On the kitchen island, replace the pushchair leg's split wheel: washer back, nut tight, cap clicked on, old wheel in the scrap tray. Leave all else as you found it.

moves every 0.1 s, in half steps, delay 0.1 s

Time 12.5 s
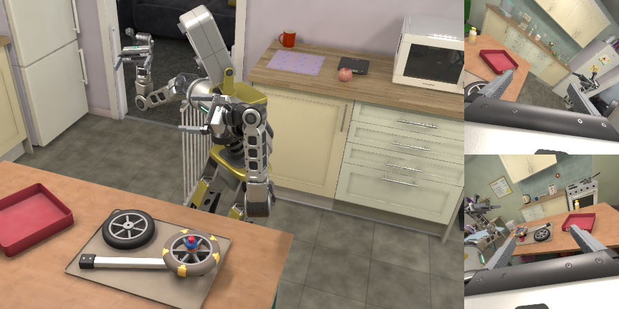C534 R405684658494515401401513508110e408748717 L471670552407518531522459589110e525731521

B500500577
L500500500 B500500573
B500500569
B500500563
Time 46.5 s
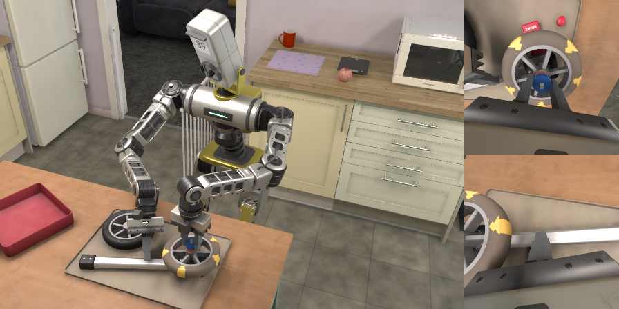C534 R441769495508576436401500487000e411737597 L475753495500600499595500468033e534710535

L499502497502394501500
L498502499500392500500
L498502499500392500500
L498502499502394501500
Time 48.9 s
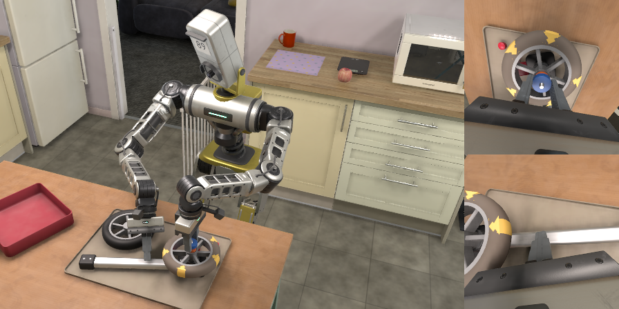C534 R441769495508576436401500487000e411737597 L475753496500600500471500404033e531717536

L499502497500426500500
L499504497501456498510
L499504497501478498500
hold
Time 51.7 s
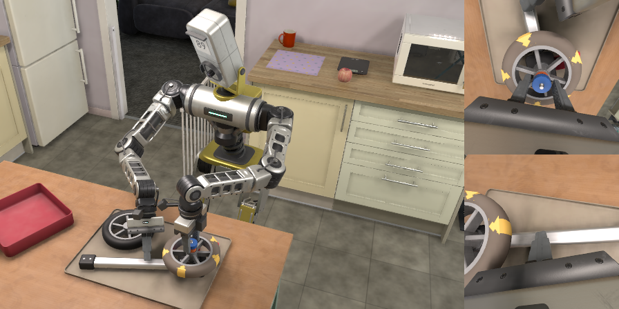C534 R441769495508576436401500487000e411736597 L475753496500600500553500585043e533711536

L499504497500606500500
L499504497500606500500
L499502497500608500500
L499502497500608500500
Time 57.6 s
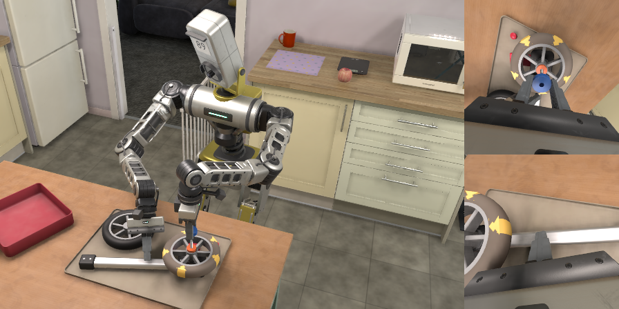C534 R441769495508576436401500487000e411737597 L475738496500600499486499401034e530708536

L536508514503530499500e556496492
L540522519501534498500e565502493
L543530522500536500500e567508494
L543532522502536501500e566506498
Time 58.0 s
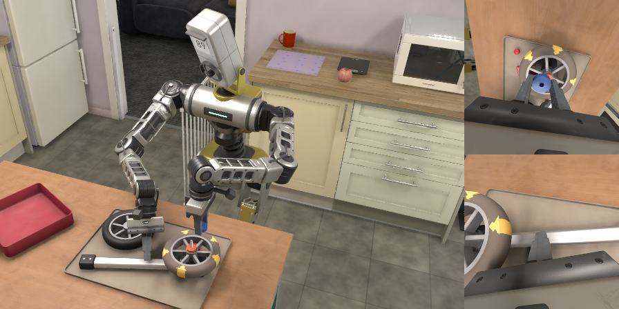C534 R441769495508576436401500487000e411737597 L485740501500600499460499408034e546706534

L542530521503534499500e561500502
L540528519501534498500e559498506
L542530521500536500500
L542530521502536501500
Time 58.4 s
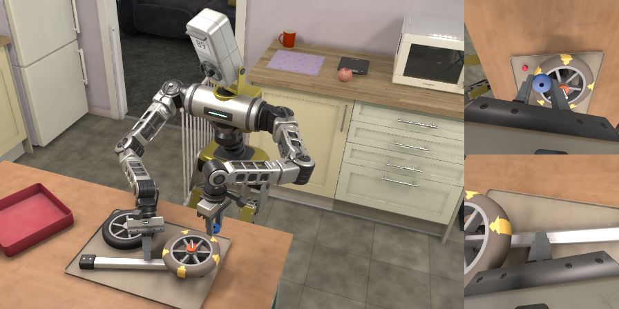C534 R441769495508576436401500487000e411737597 L493746505500600499440499420034e556706534

L540528519503536499500
L537528517501536498500
L533528515500534500500
L531528516500534500500
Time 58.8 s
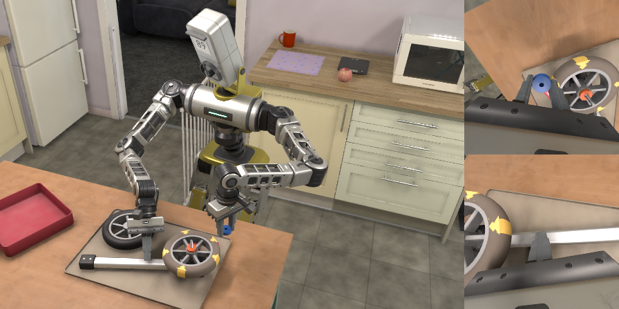C534 R441769495508576436401500487000e411737597 L503752511500600500419500442034e569710537

L527530513501534498500
L527536511501530498500
L527560511500516500500
L526582512
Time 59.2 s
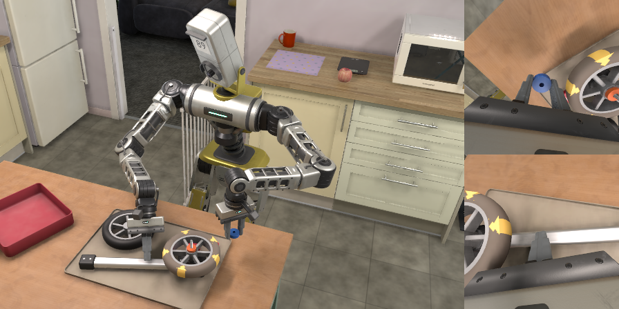C534 R441769495508576436401500487000e411737597 L509761514500600500408500460034e576714540

L516586508
L504574501
L499550497
L499530497
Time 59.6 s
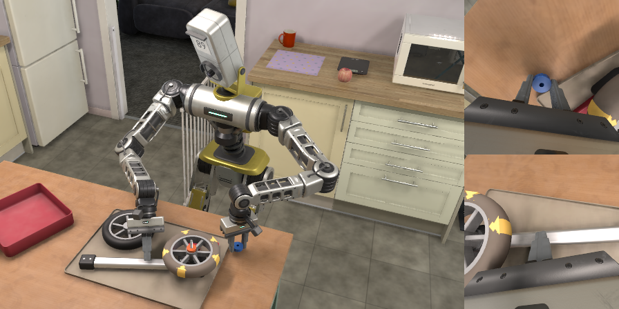C534 R441769495508576436401500487000e411737597 L511777515500600500409500459034e578719541

L499514497500502500500
hold
L499506497
hold
L499502497
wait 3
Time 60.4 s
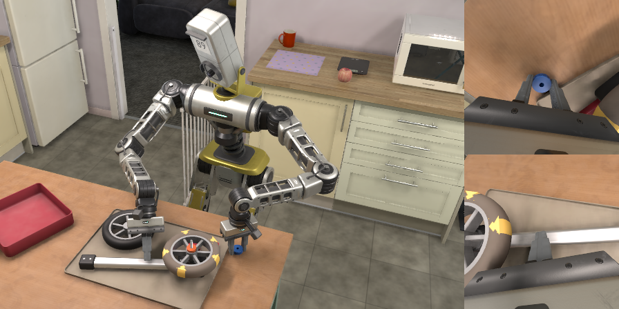C534 R441769495508576436401500487000e411737597 L511778515500600500408500460034e578720541

L499502497500500500514
hold
hold
L498492499
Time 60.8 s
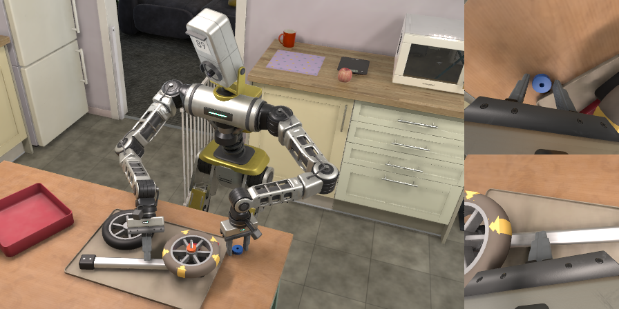C534 R441769495508576436401500487000e411737597 L511778515500600499408500460048e578720541

L497476498
L495446497
L493420496502500501496
L482412488500502500500
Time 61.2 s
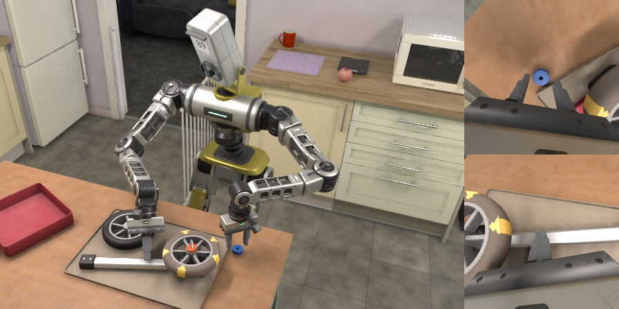C534 R441769495508576436401500487000e411737597 L511767515500600499408499460044e578716541

L467418481497506501500
L466442479492516502500
L474470481487524501500
L479486481483530501500
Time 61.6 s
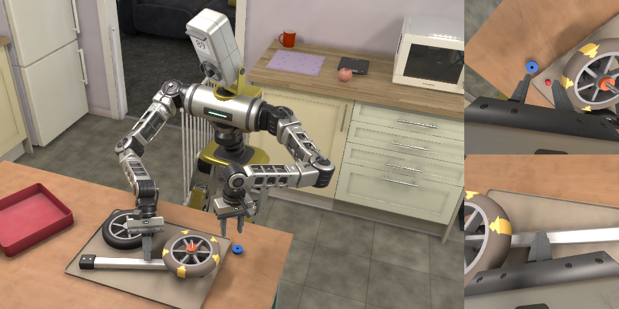C534 R441769495508576436401500487000e411737597 L505754512499600495405497468044e573712538

L478488483482532502500
L475490483481530504500
L473490479482530505500
L471490478483532503500
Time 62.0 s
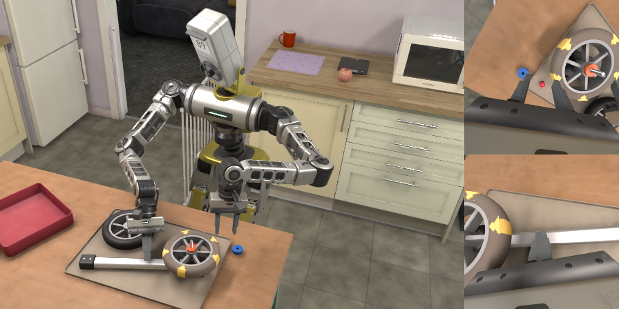C534 R441769495508576436401500487000e411737597 L500751508494598482401492492044e571710538

L468492479482530502500
L466494479482530502500
L463494476483530503500
L463492476482530505500
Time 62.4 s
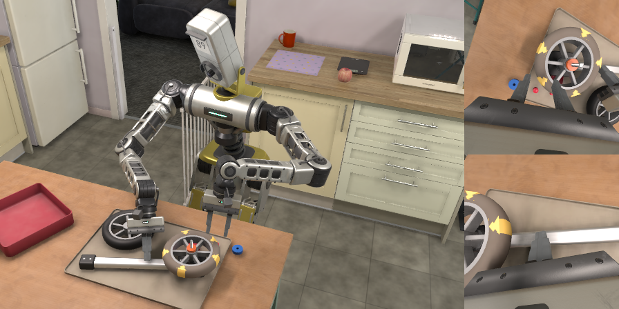C534 R441769495508576436401500487000e411737597 L492748504485594470402491519044e569710537

L462492477481530504500
L464494478482530502500
L464494478482530502500
L462494477483532503500
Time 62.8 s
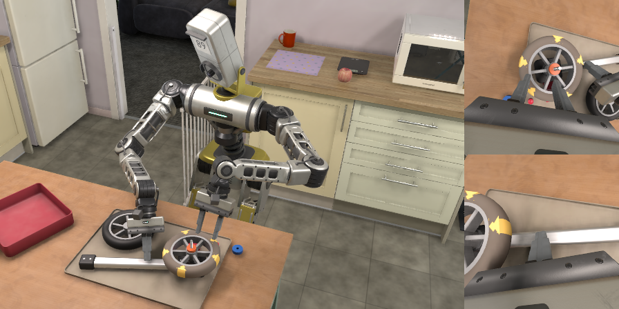C534 R441769495508576436401500487000e411737597 L485746500476590462408492540044e567710537

L462494477483532503500e494498498
L464494478482530505500e494496498
L465492481483528503500
L472494484486522503500
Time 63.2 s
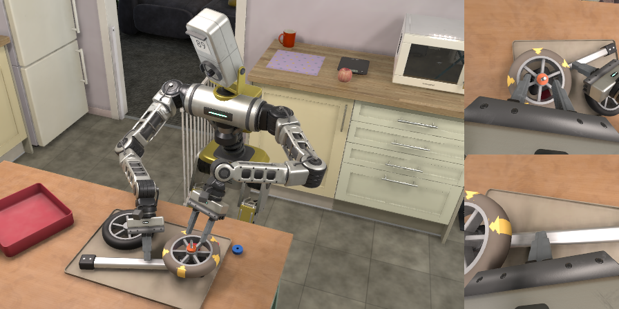C534 R441769495508576436401500487000e411737597 L477744496465583458421497561044e566710536

L481498489492514502500
L490500493496508502500
hold
L499502497500500500500
